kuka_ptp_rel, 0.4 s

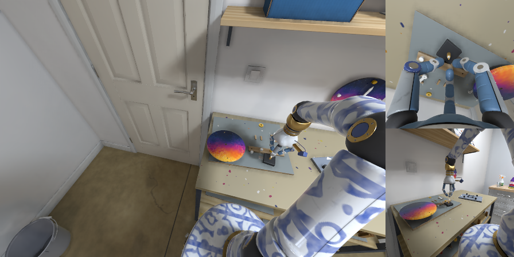R joints 32 24 22 105 -11 53 -96, 486 -112 98, 0 0 -100, 0 100 0, 18, tips 0 -21 145, 13 7 145, -13 7 145. Torso joints 522. Base. Camera 16 171 685, 65 17 -74, 25 -97 0

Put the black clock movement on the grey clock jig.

PTP_REL {A1 -0.53, A2 2.80, A3 -0.66, A4 0.31, A5 -0.95, A6 -2.30, A7 0.57}
GRIP(23.7)
SET_thumb({thumb_x 0.0, thumb_y 2.4, thumb_z -0.7})
SET_index({index_x -0.3, index_y 0.3, index_z -0.3})
SET_middle({middle_x 0.3, middle_y 0.3, middle_z -0.4})
